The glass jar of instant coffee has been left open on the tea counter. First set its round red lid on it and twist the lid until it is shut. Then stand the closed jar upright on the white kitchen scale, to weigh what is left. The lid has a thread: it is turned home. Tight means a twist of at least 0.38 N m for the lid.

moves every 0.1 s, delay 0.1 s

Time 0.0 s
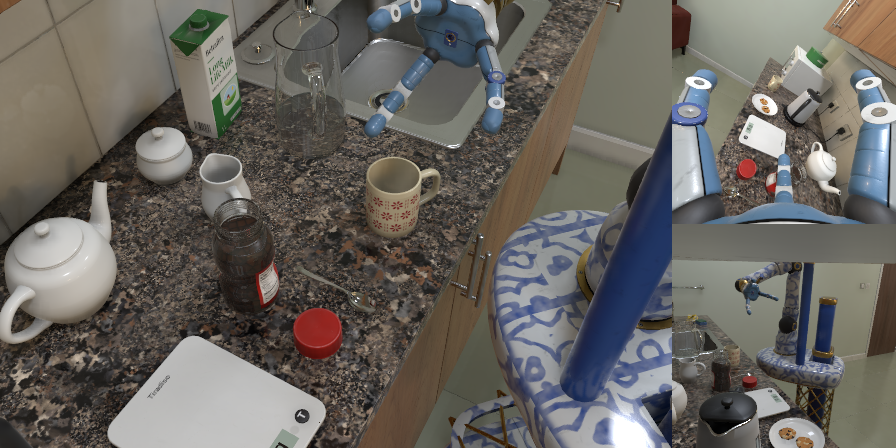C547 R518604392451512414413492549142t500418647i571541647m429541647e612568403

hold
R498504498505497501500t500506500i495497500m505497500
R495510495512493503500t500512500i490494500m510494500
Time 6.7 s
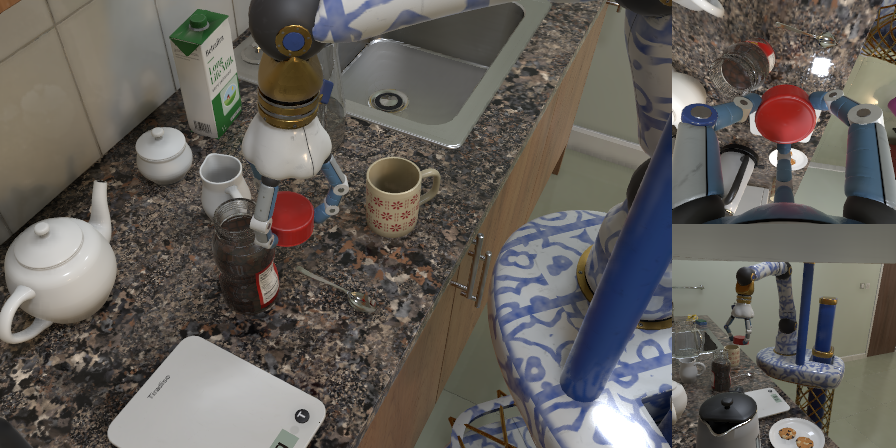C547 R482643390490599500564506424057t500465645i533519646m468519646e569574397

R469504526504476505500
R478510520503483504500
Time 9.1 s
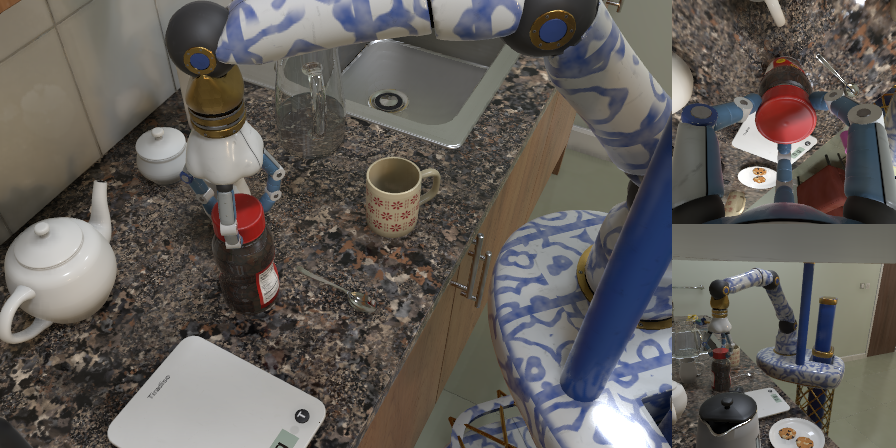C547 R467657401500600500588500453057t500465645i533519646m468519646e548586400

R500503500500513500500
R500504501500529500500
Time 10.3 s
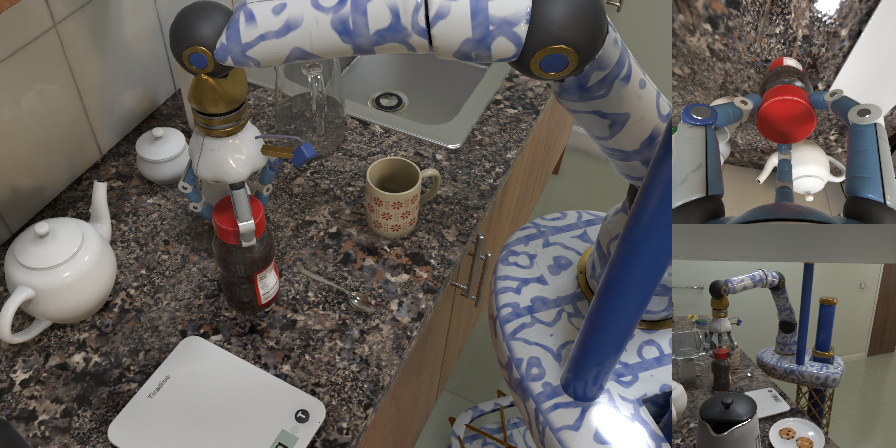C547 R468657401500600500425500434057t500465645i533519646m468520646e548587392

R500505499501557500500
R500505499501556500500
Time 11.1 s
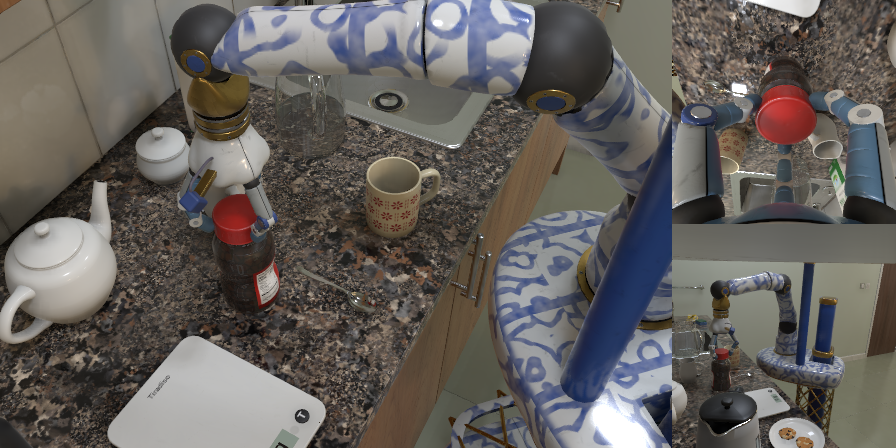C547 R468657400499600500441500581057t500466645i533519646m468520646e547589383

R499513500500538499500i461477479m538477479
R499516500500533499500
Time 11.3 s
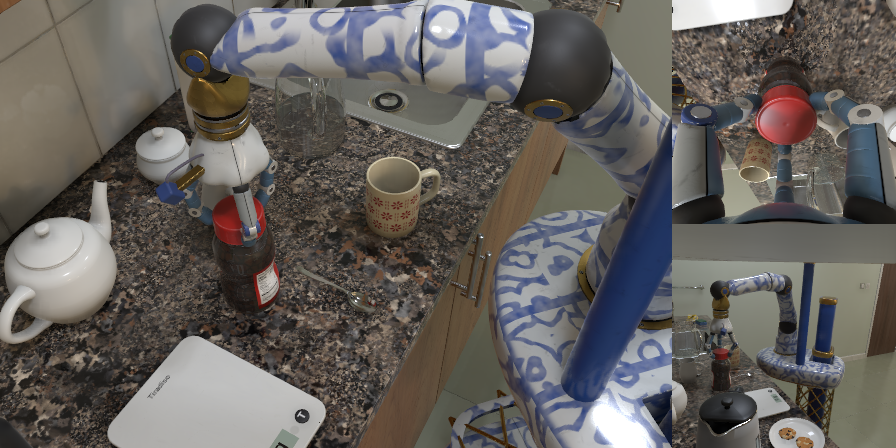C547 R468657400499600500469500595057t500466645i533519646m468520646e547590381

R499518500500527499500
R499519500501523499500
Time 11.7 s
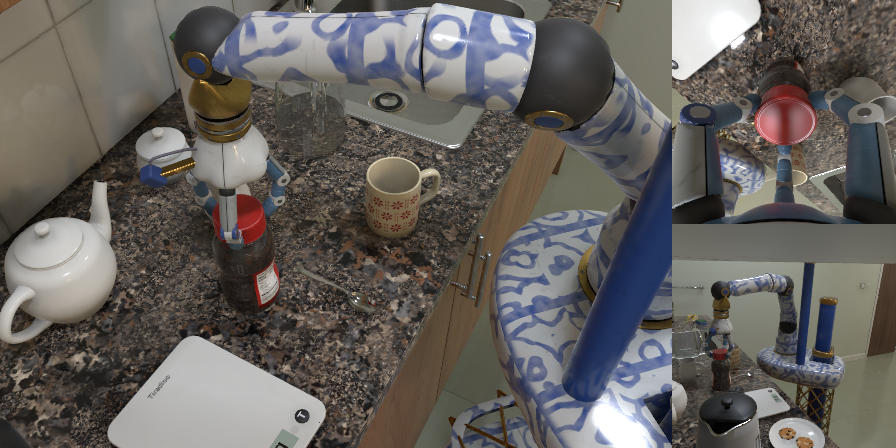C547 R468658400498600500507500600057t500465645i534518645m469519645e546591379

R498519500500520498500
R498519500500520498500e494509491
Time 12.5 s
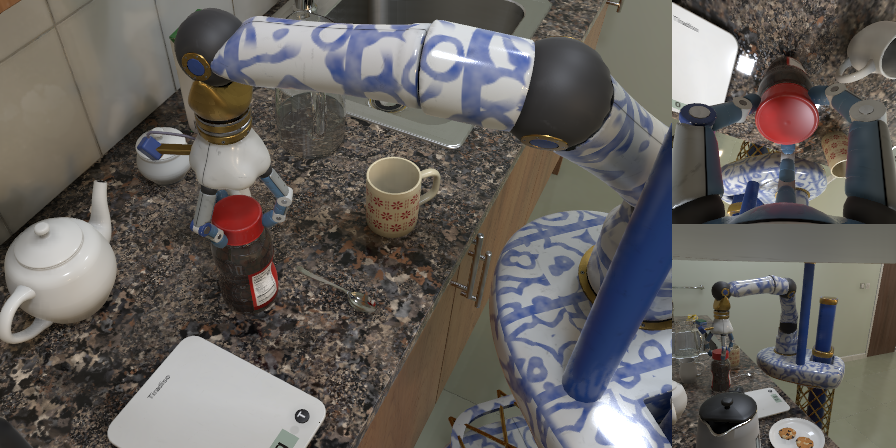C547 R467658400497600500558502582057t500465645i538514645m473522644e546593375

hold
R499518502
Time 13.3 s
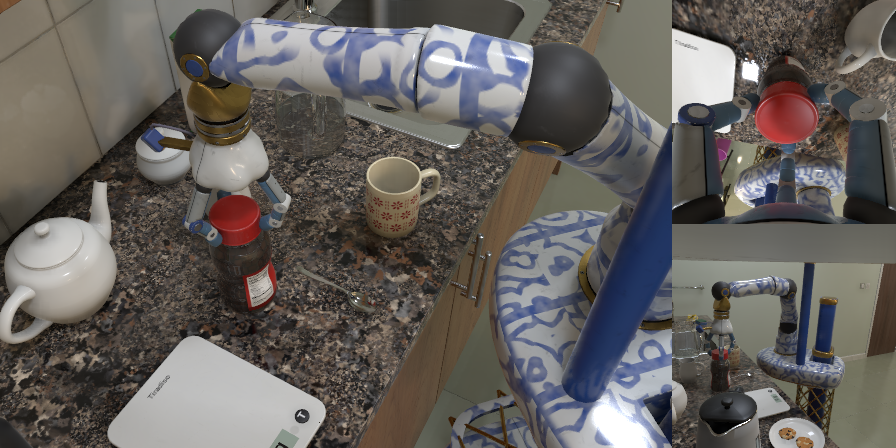C547 R467658400497600500571502570057t500464645i539512645m475522643e545594374

R499519503499516497500m530475482
R500519503500516497500
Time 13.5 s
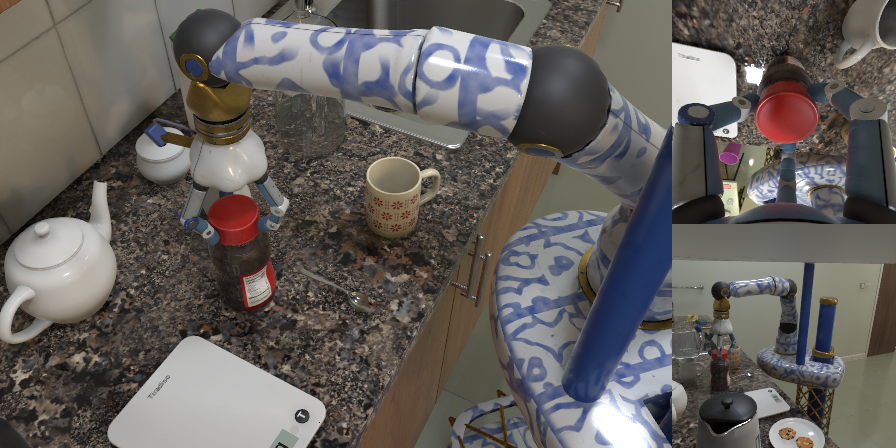C547 R467658400497600500578502563057t500464645i540512645m476522643e545594374

R501519502500515496500
R501519501499510496500
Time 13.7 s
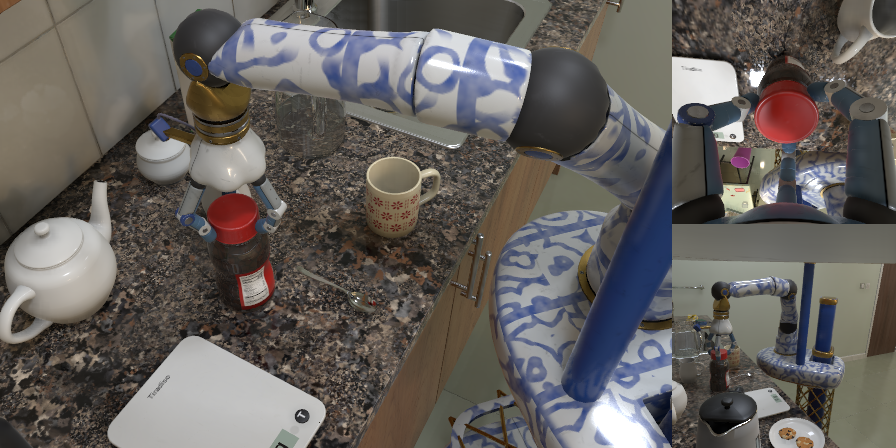C547 R466658400497600501584502554057t500463645i541511644m477521643e545595373

hold
hold
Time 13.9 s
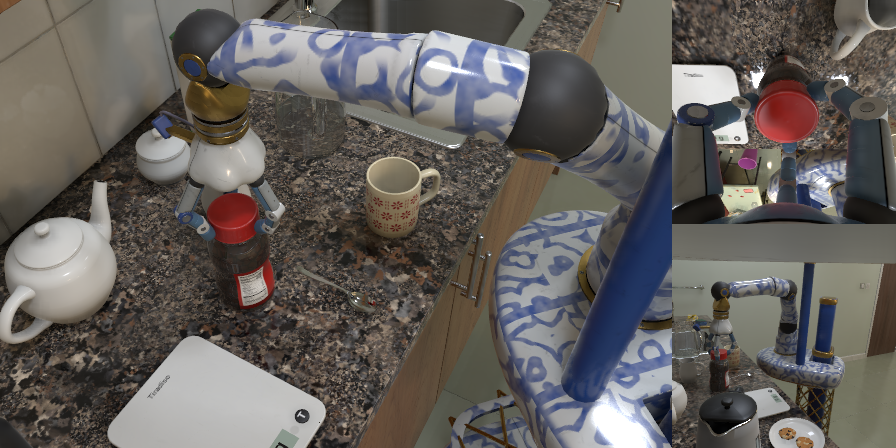C547 R466658400497600501586502550057t500463645i541510644m477522643e545595373

hold
Re496502504
Re498497512
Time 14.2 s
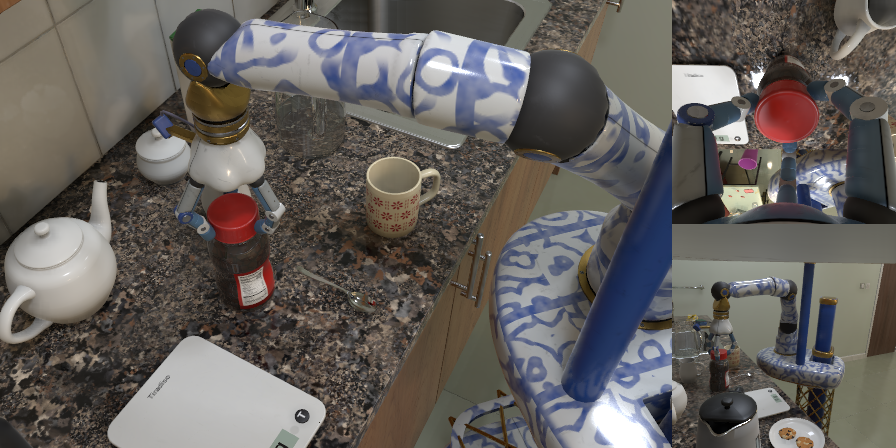C547 R466658400497600501586502550057t500463645i541510644m477522643e545595373

Re499494516
Re499495517
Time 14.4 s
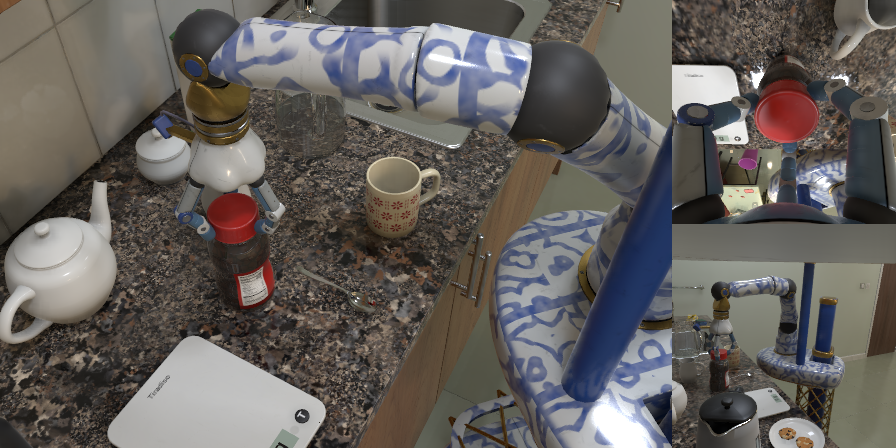C547 R466658400497600501586502550057t500463645i541510644m477522643e546593376

Rt500529490i456484482m527480486e498496518
R501510500499501496500t500513497i479492496m512489496
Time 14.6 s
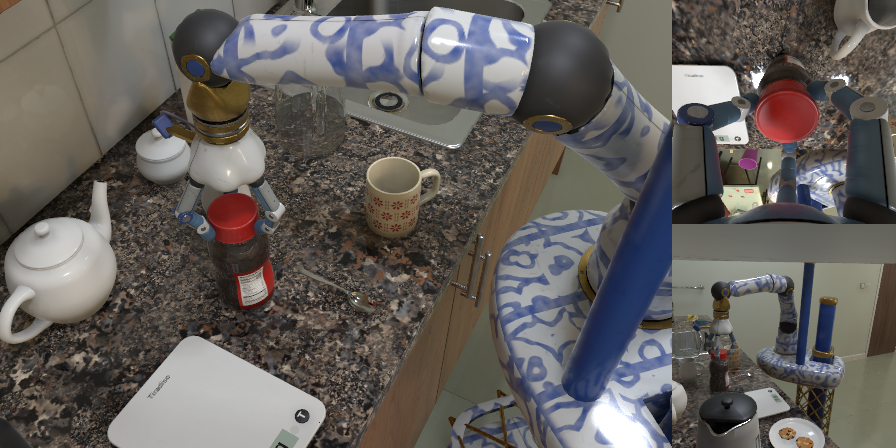C547 R466658400497600501587502550057t500463645i541510644m477522643e546591379

R500499500499500496500t500499500i500500501m500500501
R500496499t500499500m499500500
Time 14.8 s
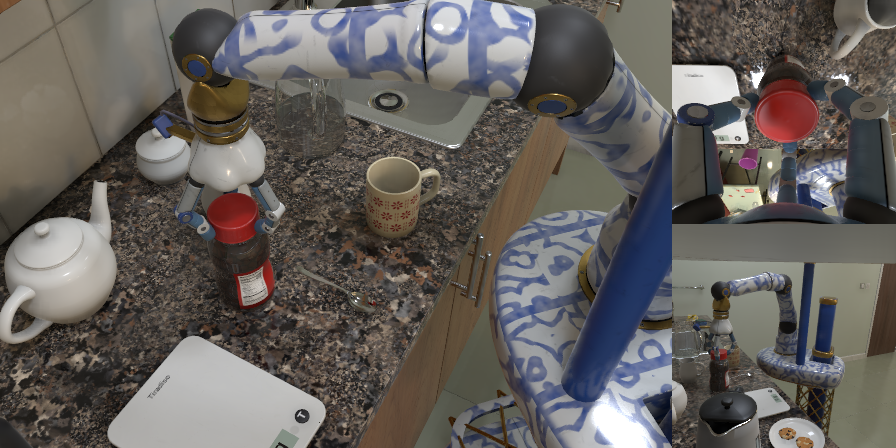C547 R467658400498600501587502550058t500463645i542510645m477522643e547590382

R500498500499500499500t500499500i501500500m499500499
R500500501499504503500t500499500i500500499m499500499
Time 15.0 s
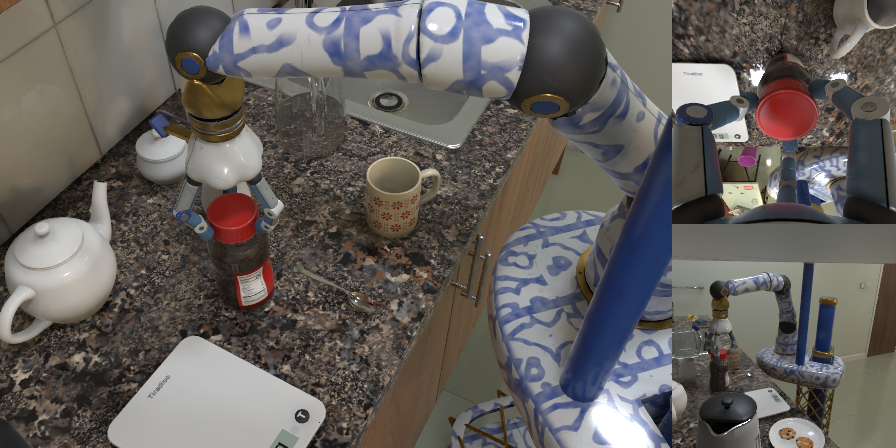C547 R466657400500600500586500550062t500461645i543511646m476523645e546590383

R500503501500511508500t500497500i502501500m498501500
R500506502499515511500t500489501i506508501m485505502
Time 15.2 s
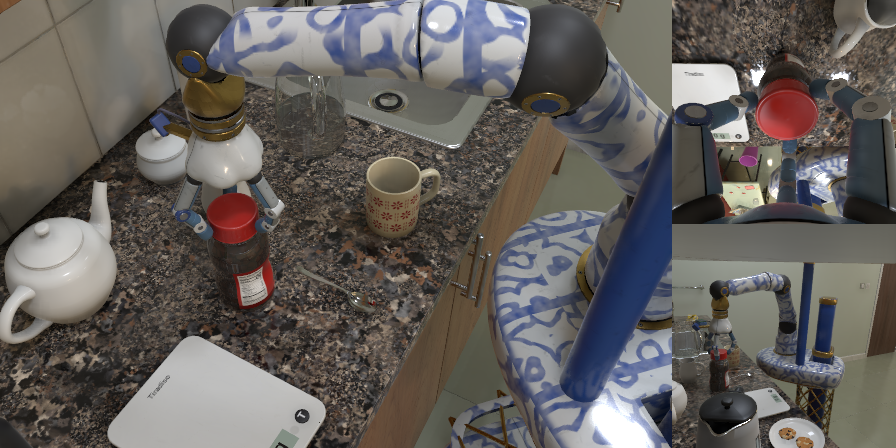C547 R466657400498600500587502548063t500460645i544511645m475523644e547589383

R500508503498516513500t500481501i508515501m476507502
R499510502498516513500t500481501i510516501m476507502
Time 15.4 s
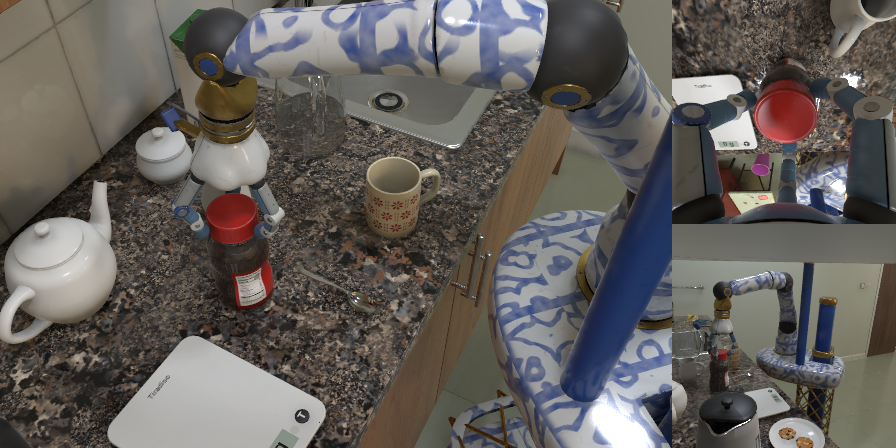C547 R466658401490599500592509538069t500457645i546513646m471524645e551586382

R500511501498516514500t500489500i505511500
R500512501497514513500t500496500i502506500m493502500e519487503
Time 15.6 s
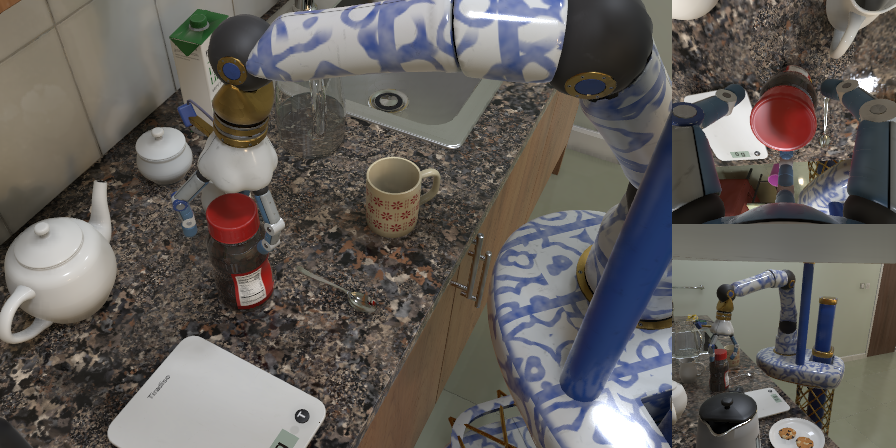C547 R465660401480598500594519527096t500443646i551524647m454529646e555584381

R501513501497512512500e516489508
R501513501497509510500e512492506
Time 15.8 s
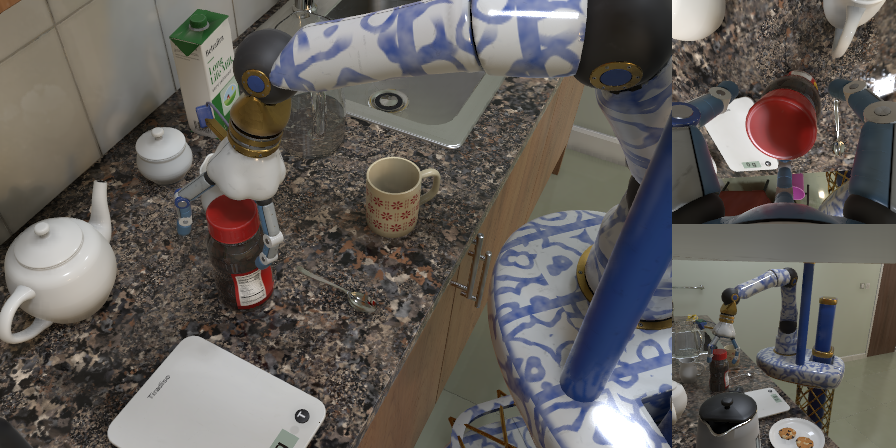C547 R465663401471596500594529516105t500439646i553529647m448531647e559581381

R501513499497507509500e509495503
R500514499498506508500m499499500e506496501
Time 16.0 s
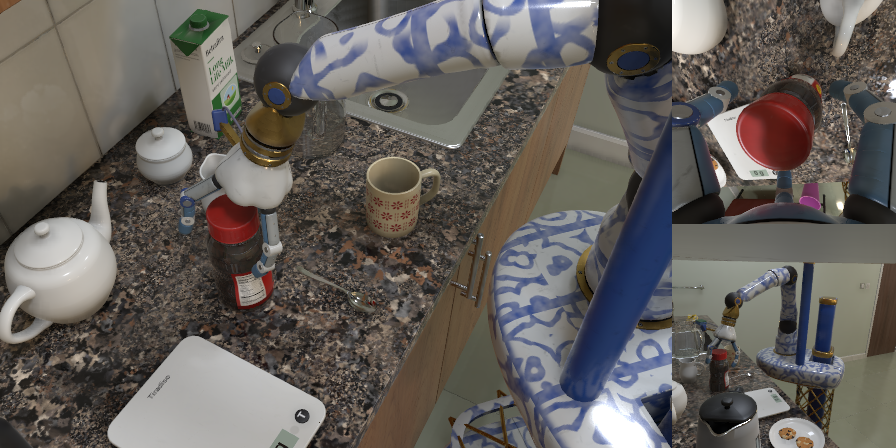C547 R465666402464593500593536508105t500439646i553530647m448531646e562579383

R500513500498506507500e504498499
R501508500498504505500e502499499
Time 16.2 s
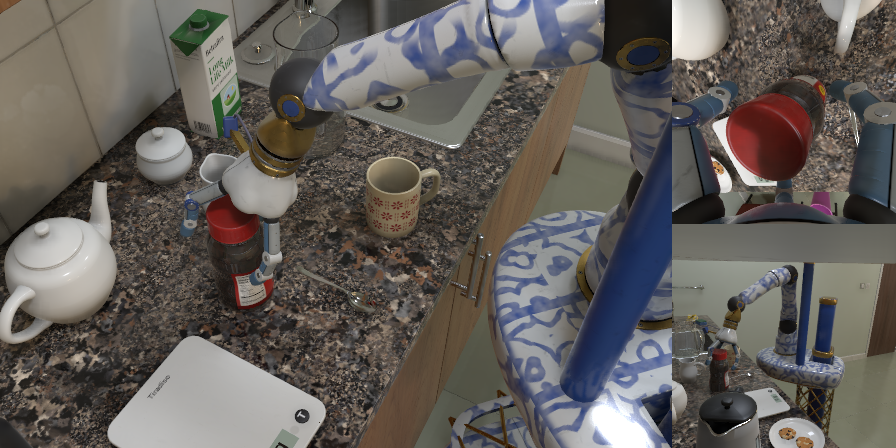C547 R465669401458591500591542503106t500439646i553530647m448531646e563578383

R501503500
hold
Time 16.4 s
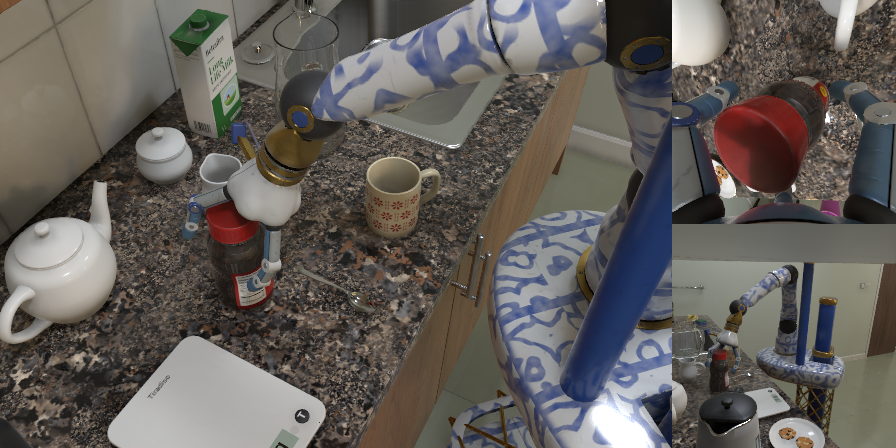C547 R465671401454589500589546499105t500439646i553530647m447530646e564578383

hold
R498501501t500504500i496498500m504498500
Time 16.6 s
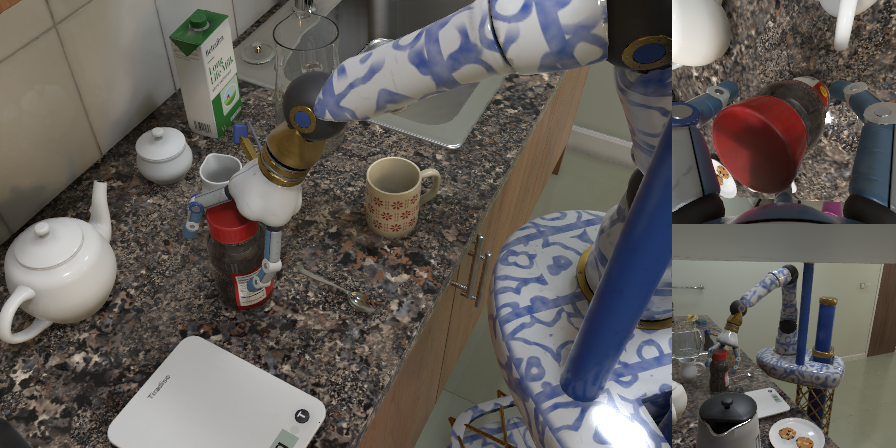C547 R465671401454589500589546499105t500439646i553530647m447530646e564578383

R497501502t500505500i495498500m505498500
R497500501m505498500
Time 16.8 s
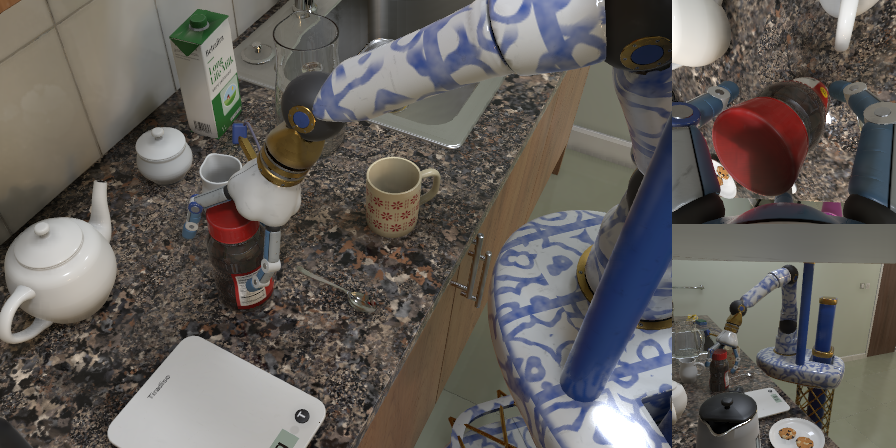C547 R464671402454589500589546499102t500441646i551529647m449529646e563578383

Rt500503500i495498500m505497500
Ri496497500m505497500
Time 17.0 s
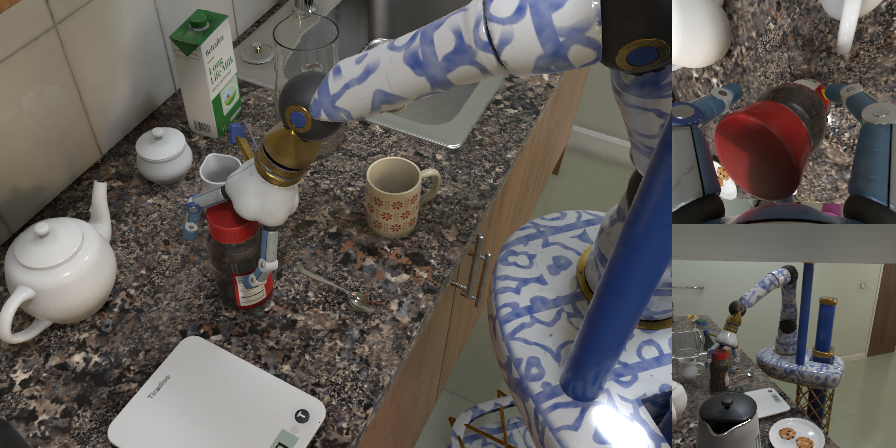C547 R464671402454589500589546499096t500444646i548528647m452528646e563579383

Rt500502500i496497500m505497500
Rt500503500i496497500m505497500
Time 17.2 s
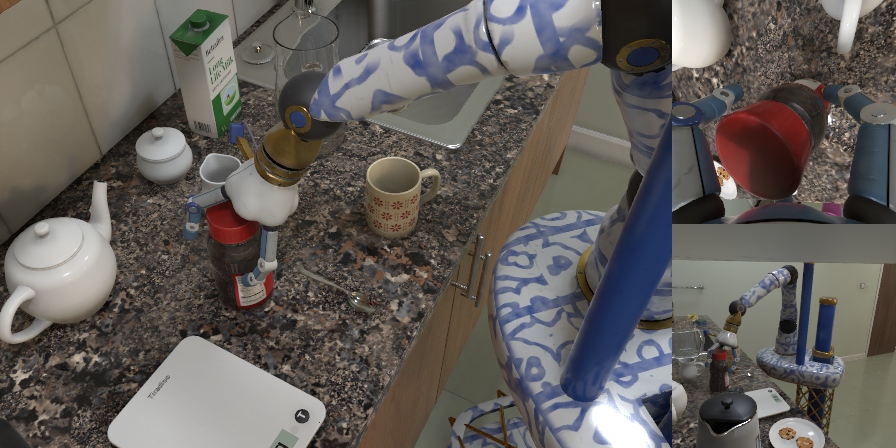C547 R464671402454589500589546499091t500445646i546527647m455526646e563579383

Rt500503500i496498500m505497500
Rt500504500i496498500m501500500
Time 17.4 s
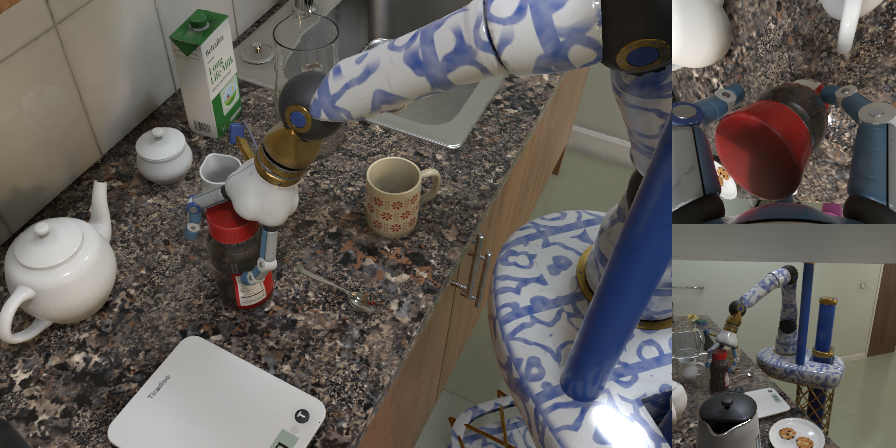C547 R464671402454589500589546499087t500446646i544525647m456525646e563579383

Rt500505500i499500500m499500500
Rt500505500
Rt500505500
Rt500505500
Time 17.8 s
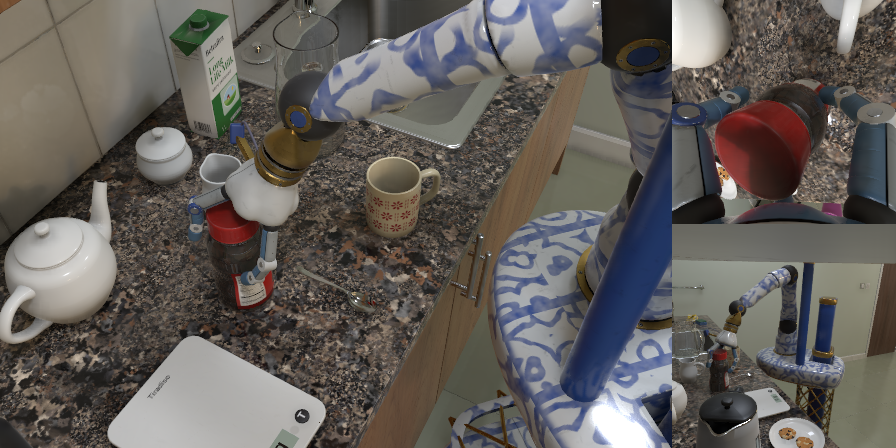C547 R464671402454589500589546499083t500452646i543525647m456525646e563579383

Rt500505500
Rt500505500
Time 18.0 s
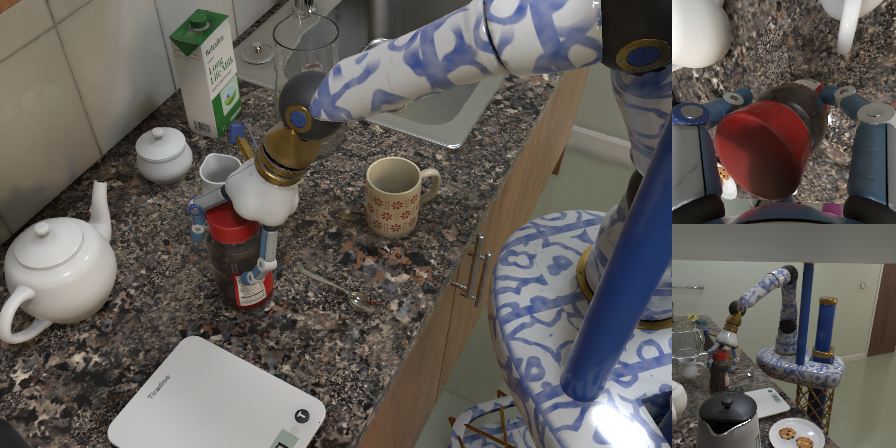C547 R464671402454589500589546499081t500455646i543525647m456525646e563579383

Rt500505500
Rt500505500
Rt500501500
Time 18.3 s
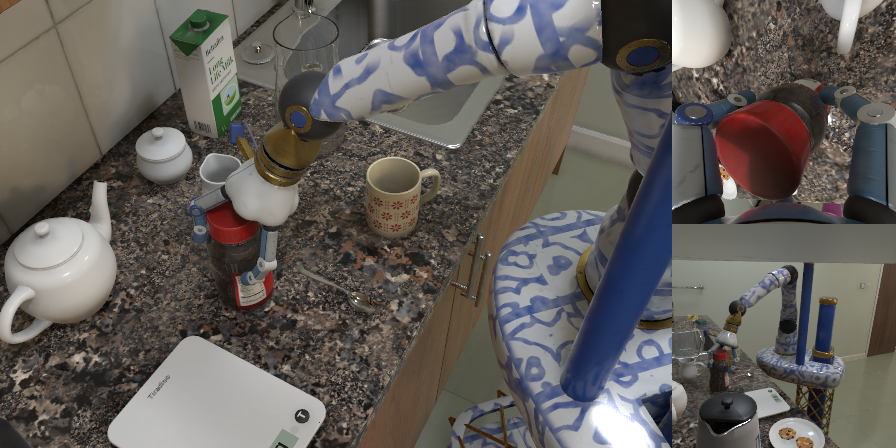C547 R464671402454589500589546499078t500459647i543525647m456525646e563579383

R501499500t500511498i484490498m516491498
R501491500500499500500t500523492i468481490m532482491
R500481499500498500500t500533486i457475481m543476482
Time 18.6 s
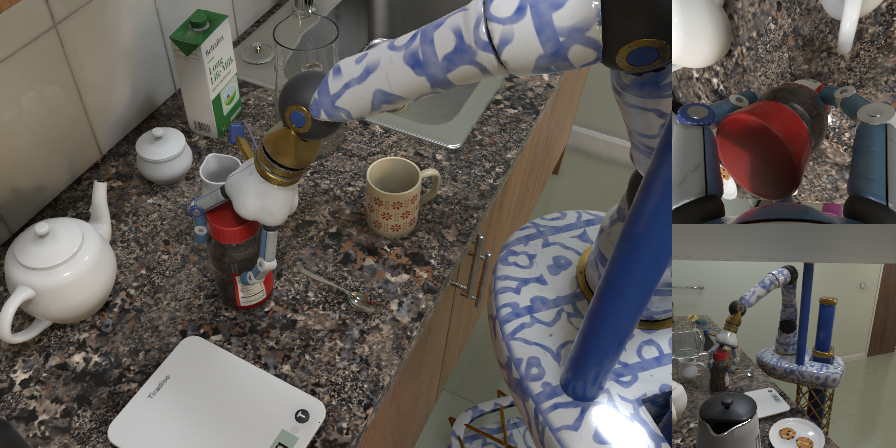C547 R464671402454589500589546499076t500460647i542525647m457524646e563579383

R499470493500496500500t500531487
R498467482500495500500t500529488
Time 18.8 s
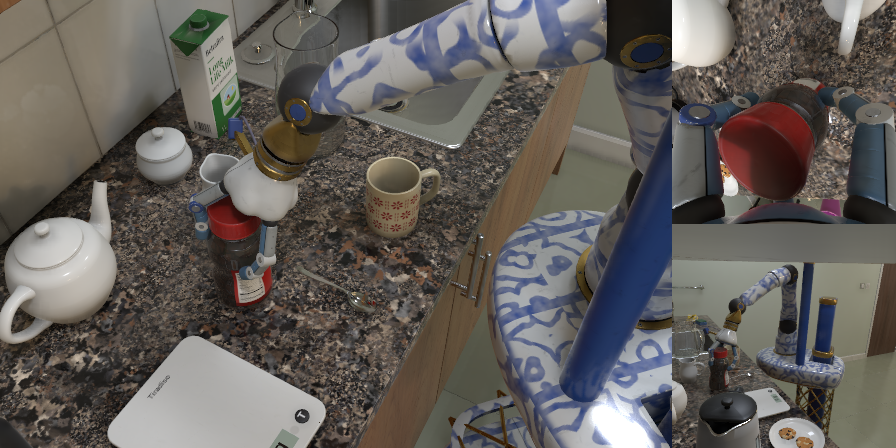C547 R464667402454589500589546500072t500463646i541524647m458524646e564578383

R495477467500493500500t500528489e506497499
R492490454500492499500e499501497
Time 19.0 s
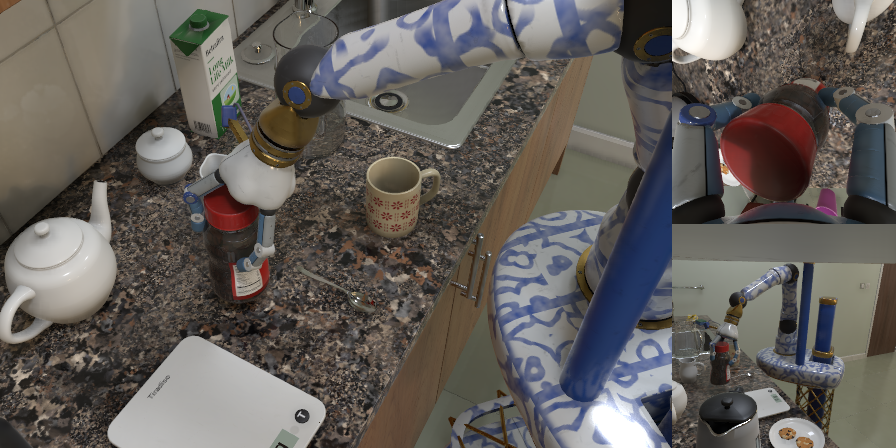C547 R463660398454589498589546504072t500464645i541525646m458524646e567577383

R491497448500492499500e495503497
R492499447500492500500e493504496
